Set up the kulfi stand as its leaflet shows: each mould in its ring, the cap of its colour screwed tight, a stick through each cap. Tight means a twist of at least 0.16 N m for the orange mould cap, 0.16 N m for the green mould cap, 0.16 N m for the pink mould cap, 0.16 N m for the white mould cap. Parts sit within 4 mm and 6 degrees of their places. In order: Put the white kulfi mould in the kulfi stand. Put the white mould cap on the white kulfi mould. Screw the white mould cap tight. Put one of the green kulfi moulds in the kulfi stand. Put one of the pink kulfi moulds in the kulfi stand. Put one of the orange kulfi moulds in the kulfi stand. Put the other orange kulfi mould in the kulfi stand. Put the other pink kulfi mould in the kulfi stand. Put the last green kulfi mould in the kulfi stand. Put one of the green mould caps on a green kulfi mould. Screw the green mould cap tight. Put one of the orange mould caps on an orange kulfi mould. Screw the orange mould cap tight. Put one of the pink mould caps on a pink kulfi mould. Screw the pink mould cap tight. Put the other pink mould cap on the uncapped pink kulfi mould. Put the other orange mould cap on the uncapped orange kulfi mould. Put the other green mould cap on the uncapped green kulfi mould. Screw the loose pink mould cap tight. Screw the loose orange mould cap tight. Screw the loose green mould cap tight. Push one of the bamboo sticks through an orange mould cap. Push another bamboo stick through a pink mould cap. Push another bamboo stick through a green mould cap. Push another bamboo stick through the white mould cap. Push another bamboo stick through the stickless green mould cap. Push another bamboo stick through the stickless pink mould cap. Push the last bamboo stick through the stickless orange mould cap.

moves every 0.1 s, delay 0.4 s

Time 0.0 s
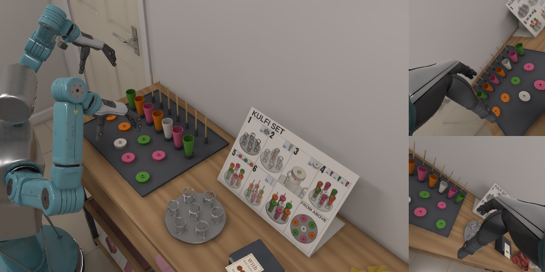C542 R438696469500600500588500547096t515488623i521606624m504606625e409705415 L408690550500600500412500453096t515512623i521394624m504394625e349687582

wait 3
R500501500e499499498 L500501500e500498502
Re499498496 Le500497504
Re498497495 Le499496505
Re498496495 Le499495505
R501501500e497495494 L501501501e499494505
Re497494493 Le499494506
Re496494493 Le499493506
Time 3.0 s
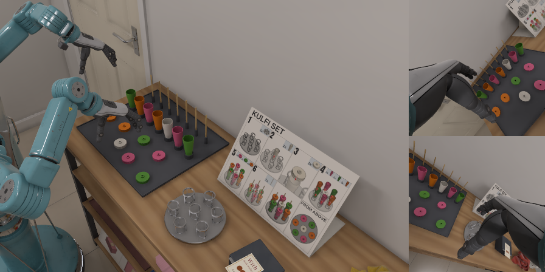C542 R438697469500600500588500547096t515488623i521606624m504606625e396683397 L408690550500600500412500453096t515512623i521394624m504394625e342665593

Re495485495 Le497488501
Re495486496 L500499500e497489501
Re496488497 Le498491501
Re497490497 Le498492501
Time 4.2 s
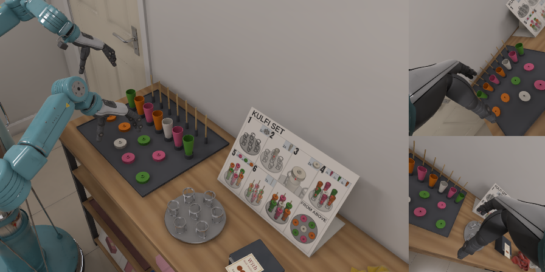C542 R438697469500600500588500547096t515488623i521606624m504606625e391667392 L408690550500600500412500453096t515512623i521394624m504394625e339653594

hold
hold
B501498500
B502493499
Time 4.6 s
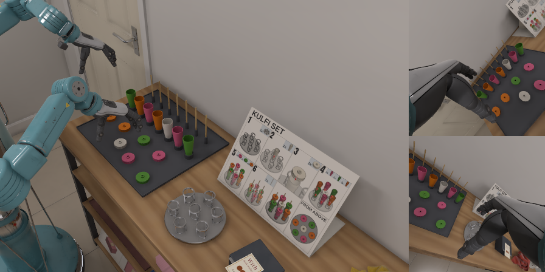C542 R438697469500600500588500547096t515488623i521606624m504606625e391667392 L408690550500600500412500453096t515512623i521394624m504394625e339652594

B504485497
B507477495
B509470494
B510464493
B512458492
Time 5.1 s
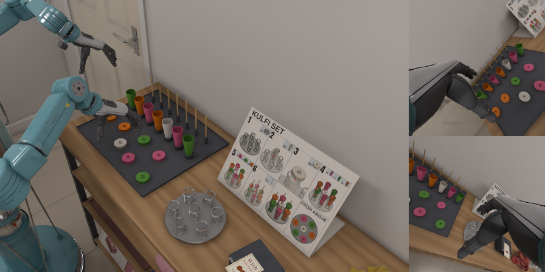C542 R439696469500600500588500547096t515488623i521606624m504606625e391667391 L409690550500600500412500453096t515512623i521394624m504394625e340652594

B514453491
B515448490
B517443489
B518439488
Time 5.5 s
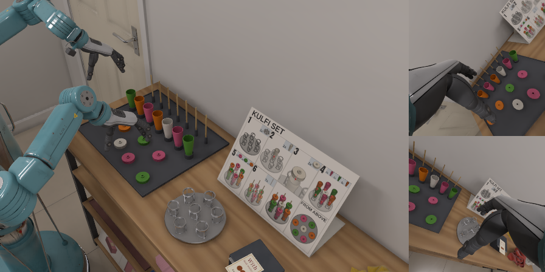C542 R447696457500600500589500545096t515488623i521606624m504606625e399667380 L419690538500600500411500455096t515512623i521394624m504394625e351652583

B518436488
B518434487
B519433487
B520433487
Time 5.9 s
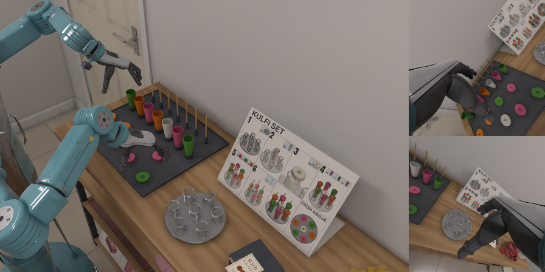C542 R463696435500600500591500542096t515488623i521606624m504606625e412667360 L436690517500600500409500458096t515512623i521394624m504394625e370652565

B520433487
B519434487
B518436487
B517439488
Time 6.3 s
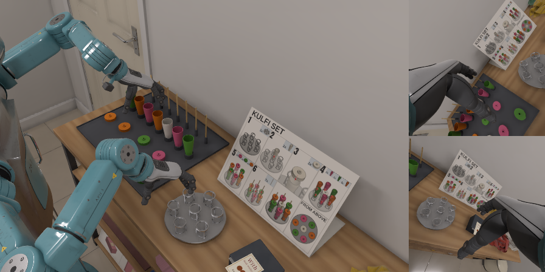C542 R481696406500600500592500539096t515488623i521606624m504606625e427667333 L458690490500600500408500461096t515512623i521394624m504394625e393652540

B517442489
B516446490
B514451491
B512457491
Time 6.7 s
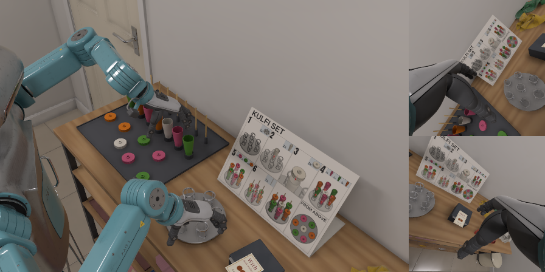C542 R498697377500600500594500535096t515488623i521606624m504606625e441667306 L479690461500600500406500465096t515512623i521394624m504394625e416652514

B511463492
B509469494
B507476496
B505483497
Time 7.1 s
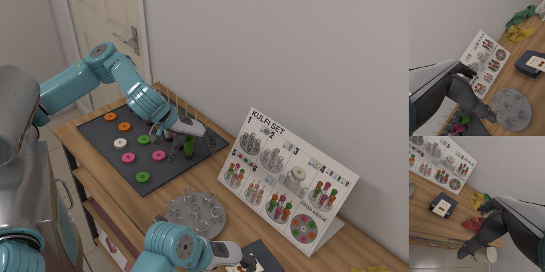C542 R512697352500600500595500532096t515488623i521606624m504606625e453667284 L495690437500600500405500468096t515512623i521394624m504394625e434652492

B503491498
hold
hold
hold
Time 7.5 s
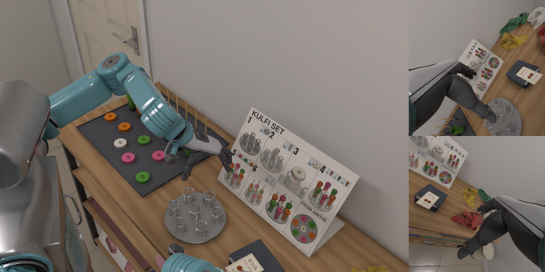C542 R519697337500600500595500530096t515488623i521606624m504606625e459667270 L504690422500600500405500470096t515512623i521394624m504394625e444652479

hold
hold
hold
hold
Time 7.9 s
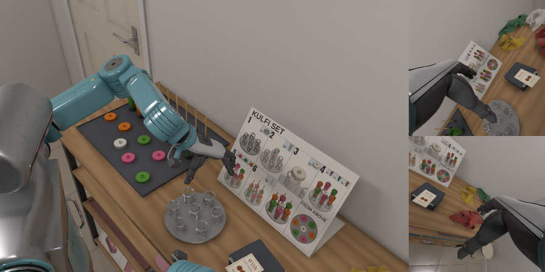C542 R520696336500600500595500530096t515488623i521606624m504606625e460667268 L505690421500600500405500470096t515512623i521394624m504394625e446652477

hold
Ri498500500m500487500
Ri496500500m500461491
Ri495500500m501443468
Ri496500500m502452453
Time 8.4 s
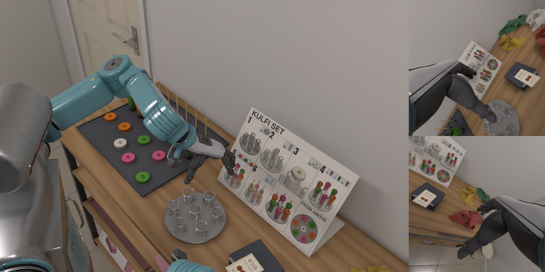C542 R520696335500600500595500530096t515488623i521606624m504606625e460667268 L505690421500600500405500470096t515512623i521394624m504394625e446652477

Rm502475459
hold
Rm501499492
hold
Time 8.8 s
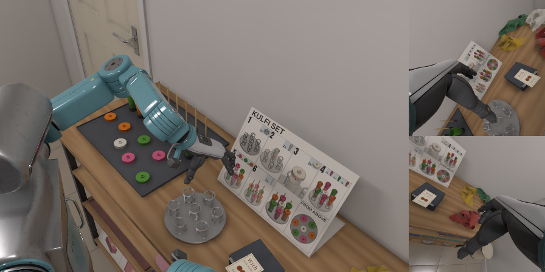C542 R520696335500600500595500530078t515488623i517605624m505558607e460667268 L505690420500600500405500470096t515512623i521394624m504394625e446652477

R500501502m500500499 L499501502
R499504506502500501500 L498503507
R497508514505500502500 L496506515
R494514523508501502500 L493510525
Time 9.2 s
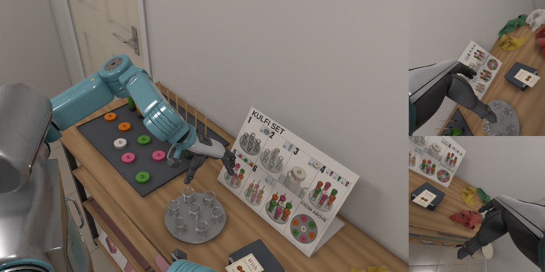C542 R520696335500600500595500530072t515488623i516605624m506544575e460667268 L506690420500600500405500470096t515512623i521394624m504394625e446652477

R493519532511501503500t500504501i500491501 L489514534500499500500t500496501i500504501m500504500
R492523539514501504500t500510501i500485501 L487518542t500490501i500510501m500510500
R491525543516501505500t500511501i500484501 L486520546t500489501i500512501m500512500e474513538
R490527545516502504500t500513500i500487500 L486520547t500488500i500512500m500512500e470512537
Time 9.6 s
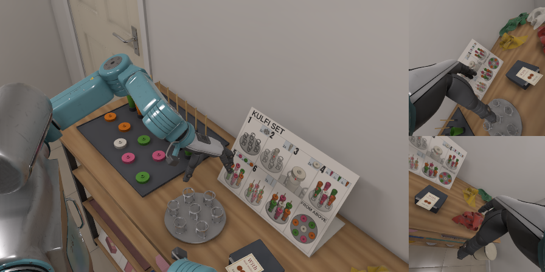C542 R520699340498600505596500530072t515488623i516605624m506544574e460667268 L504692425500600500405500470096t515512623i521394624m504394625e445653480

R490527545516502504500t500512500i500486500 L486519548500499500500t500488500i500511500m500512500
R490527545517501504500t500513500i500493500 L485520548t500488500i500511500m500512500
R491527544517501504500t500513500i500495500e517508515 L485520548500499501500t500494500i500503500m500502500
R491527544516502504500t500503500i500497500 L486520547t500499500m500501500
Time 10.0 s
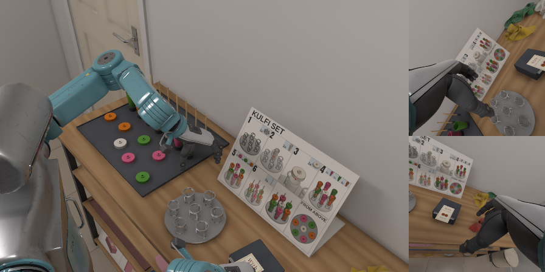C542 R516709357492597525596500528054t515498624i516590625m506544574e464668271 L499700443500600500405500469082t515502624i521406626m504404625e436658494

R490527544516502504500t500507500i500490499m500500498 L486520547t499500500i500500499m500501500
R490528545517502504500t500501500i500498500m500500499 L486520548500499500500t500491500i500507500m500505500
R490528545517501504500t500504500m500500501 L485520548t500499500i500501500m500501500
R490528545517501503500m500500501 L485520548500499500500t500498500i500502500m500501500
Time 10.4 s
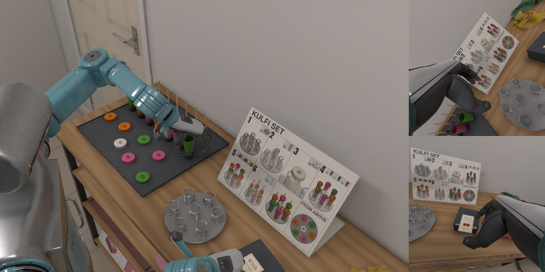C542 R511720377487587547597500526034t515513624i516580625m506544574e472671277 L492708463500600500405500468061t515491624i521415626m504414625e421665508

R491528545517502503500t500501500e512545528 L486520547t500502500m500501500
R491528545517502503500 L486520547501499500500i500501500m500502500
R491528545516502503500 L485520548
R491528545516503503500 L485520548500499500500
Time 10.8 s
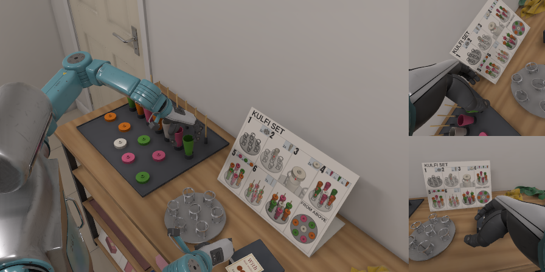C542 R506731397483573566597501524029t515515624i516576625m506544574e480681287 L486717483500600500405500467055t515487625i521418625m504416625e404673517

R491527543516503503500e487558533 L486519548500499500500
R492525539515502502500e482552531 L486520548500499500500
R495521532512502501500 L485520547500499500500
R497515522508502501500 L485519547
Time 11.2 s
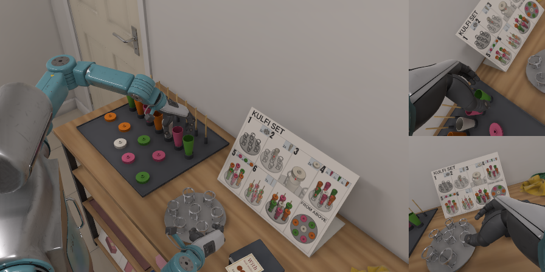C542 R502742417481554582597501522029t515516624i516577625m506544574e484702299 L480725504500600500406500466055t515488625i521418625m504418625e389677520

R499509512505502501500 L486519545500499500500
R500504505 L488517541
L490514533501499500500
L493509523
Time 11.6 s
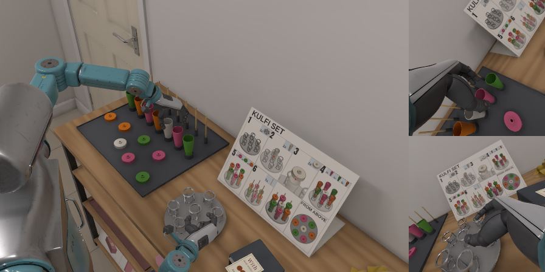C542 R498751433481537591598500521029t515516624i516577625m506544574e477724312 L473734524500600500406500465055t515488625i521418625m504418625e379680520

L496505514
hold
L500501501
hold
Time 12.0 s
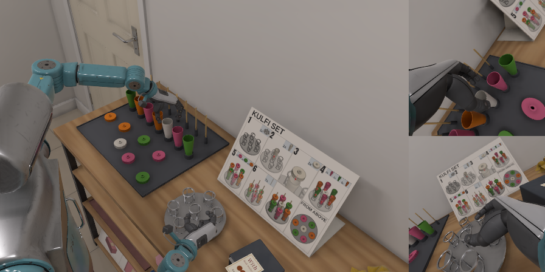C542 R498753435482534592598500519029t515516624i516577625m506544574e474729315 L468740540500600500407500464055t515488625i521418625m504418625e375681520

hold
L499504501
L498508502t500498500i500503500m500503500
L498513502t500497500i500502500m500501500
L498515502t500492500i500505500m500503500
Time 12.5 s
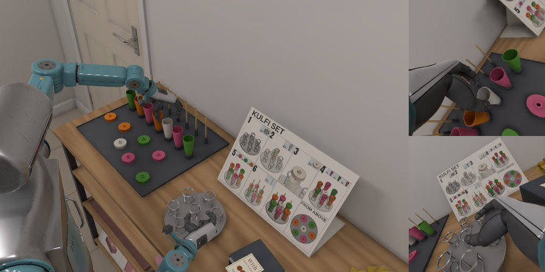C542 R498753435482534592598500519029t515516624i516577625m506544574e474729315 L468741542500600500407500464055t515488625i521418625m504418625e375681520

L499513501t500499500i500501500m500501500
L500509500t500495500i500504500m500503500
Lt500502500i500499500m500501500
hold
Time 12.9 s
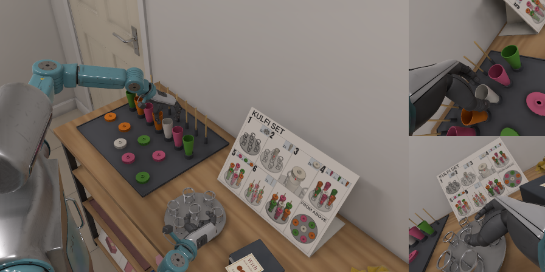C542 R498753435482534592598500519029t515516624i516577625m506544574e474729315 L467745543500600500407500464052t515486625i521420625m504419625e375682520

hold
L500500500t500495500i500505500m500505500
Lt500495500i500505500
Lt500495500i500505500m500505500
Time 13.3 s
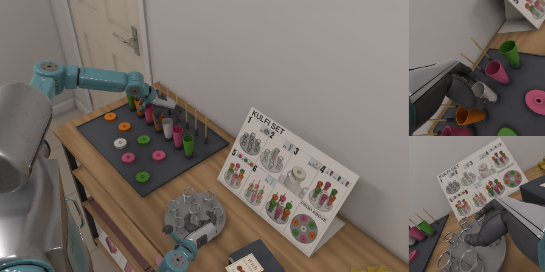C542 R498753435482534592598500519029t515516624i516577625m506544574e474729315 L467749543500600500407500464047t515484625i521422625m504422625e376683520

Lt500495500i500505500m500505500
Li500505500m500505500
Lt500501500i500505500m500501500
Lt500496499i500502499m500501499
Lt500490498i500504499m500502499
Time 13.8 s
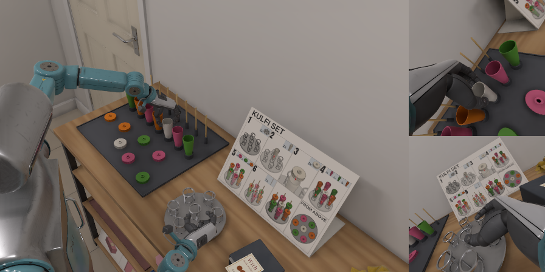C542 R498753435482534592598500519029t515516624i516577625m506544574e474729315 L467749543500600500407500464039t515480625i521426625m504426625e376683520

Lt501484497i500506499m500504499
Li500507499
Lt501486497i499509498m500506498
L500497500
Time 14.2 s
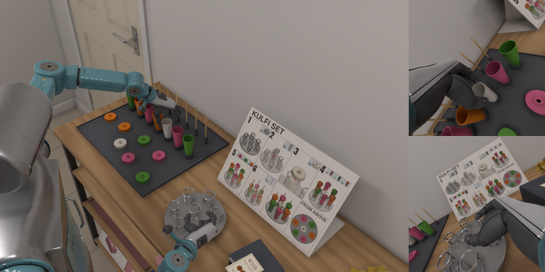C542 R498753435482534592598500519029t515516624i516577625m506544574e474729315 L467748543500600500407500464037t515481625i521430626m504428626e376683520

L500492500
L500484500m500506499
L500475500
L500466500
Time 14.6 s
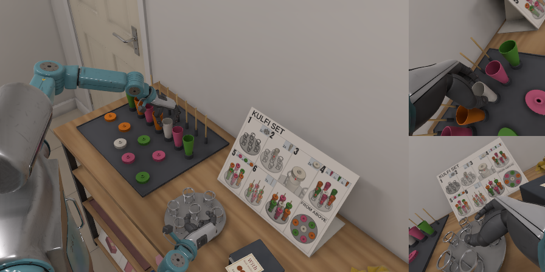C542 R498753435482534592598500519029t515516624i516577625m506544574e474729315 L467749543500600500407500464035t515478624i521429626m504428626e376683520

L500458500
L501458497
L502462492
L505472484
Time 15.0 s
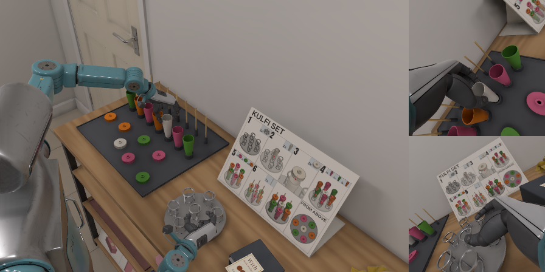C542 R498753435482534592598500519029t515516624i516577625m506544574e474729315 L467742543500600500407500464034t515478624i521429625m504428625e375681520

L508483474
L511494463500499500500
L514501455
L515506451
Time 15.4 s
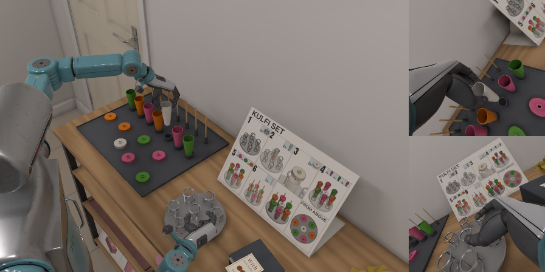C542 R498753435482534592598500519029t515516624i516577625m506544574e474729315 L467725542500600500407500464034t515478624i521429625m504428626e373679520

L515509449499500500500
L514509449e521499501
L515509449e528498499
L515508450500499500500
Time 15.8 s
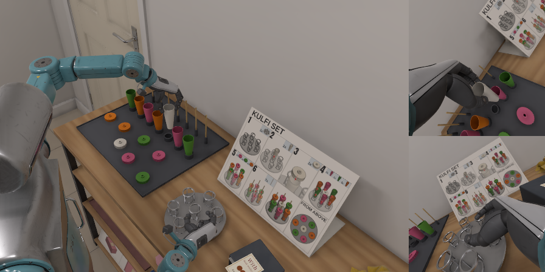C542 R498753435482534592598500519029t515516624i516577625m506544574e474729315 L472721527500600501407500463034t515478624i521429625m504428626e376679520

L515509449
L515509449
L515508449
L514508450e542501488
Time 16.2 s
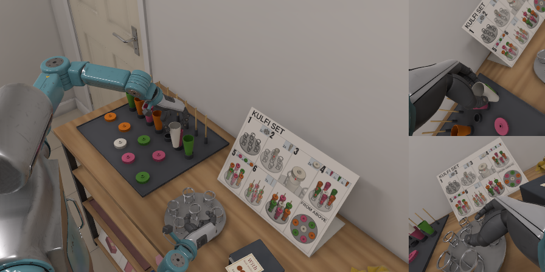C542 R498753435482534592598500519029t515516624i516577625m506544574e474729315 L478725506500600500407500463034t515478624i521429625m504428626e386679521

L515508450
L515508450500499500500
L515509449t499487497i500508498
L514508452
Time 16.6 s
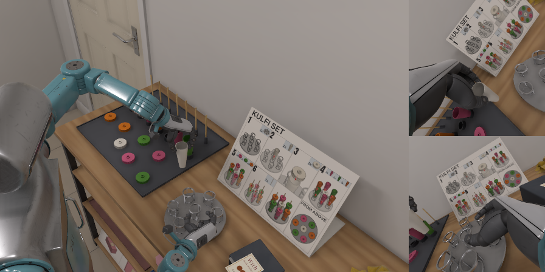C542 R498753435482534592598500519029t515516624i516577625m506544574e474729315 L485728484500600500407500462034t515478624i521429625m504428626e402681518

L512507458e535502475
L509505467
L506503478
L503502488
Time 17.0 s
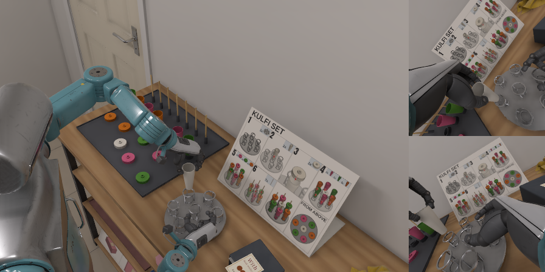C542 R498753435482534592598500519029t515516624i516577625m506544574e474729315 L491732462500600500408500461034t515478624i521429625m504428626e421682510

L501501495
Lt502486497m501506498
hold
hold
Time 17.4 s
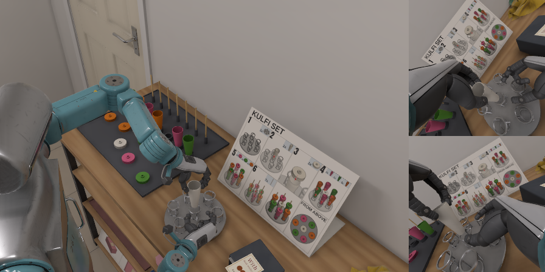C542 R498753435482534592598500519029t515516624i516577625m506544574e474729315 L495734448500600500408500461035t514478624i521430625m504428626e433683501

L500503500501499500500
L500507500
L500513500502500500500
L500517500502500501500
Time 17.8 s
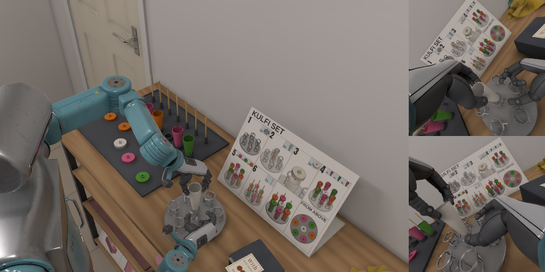C542 R498753435482534592598500519029t515516624i516577625m506544574e474729315 L496734447500600500408500461034t515478624i521430625m504428625e434684500

L500520500
L500519500501500500500
L500515500
L500511500
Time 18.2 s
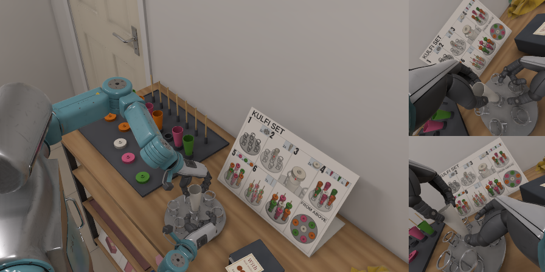C542 R498753435482534592598500519029t515516624i516577625m506544574e474729315 L496737447500600502408501461034t515478624i521430625m504428625e435685499

L500506500
L500504500
hold
hold
